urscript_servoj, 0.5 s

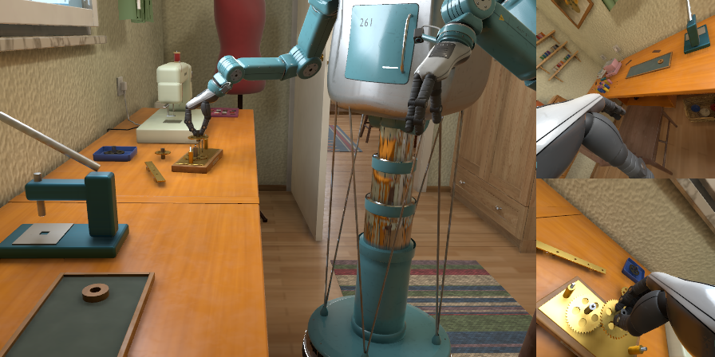R joints -21 33 19 106 10 -63 48, 320 -526 106, 0 0 -100, 67 -74 0, 4, tips 16 36 124, 24 55 125, 6 56 125. L joints 7 39 -4 132 24 -94 36, 406 318 269, 0 0 -100, -98 -19 0, 96, tips 15 12 123, 21 -106 124, 4 -106 125. Torso joints 421. Base. Camera 1171 758 413, -64 -71 -29, -75 66 2
servoj([-0.3593, 0.5710, 0.3286, 1.8525, 0.1791, -1.1074, 0.8401]) # right
rq_move(244) # right
set_thumb([0.016, 0.036, 0.124]) # right
set_index([0.024, 0.055, 0.125]) # right
set_middle([0.006, 0.056, 0.125]) # right
servoj([0.1262, 0.6842, -0.0670, 2.3068, 0.4163, -1.6412, 0.6350]) # left
rq_move(0) # left
set_thumb([0.015, 0.012, 0.123]) # left
set_index([0.021, -0.106, 0.124]) # left
set_middle([0.004, -0.106, 0.125]) # left
set_torso([0.421])
set_base([0.000, 0.000, 0.0000])

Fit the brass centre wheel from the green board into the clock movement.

servoj([-0.3600, 0.5615, 0.3230, 1.8331, 0.1689, -1.0834, 0.8397]) # right
rq_move(255) # right
set_thumb([0.015, 0.047, 0.120]) # right
set_index([0.023, 0.050, 0.124]) # right
set_middle([0.005, 0.049, 0.121]) # right
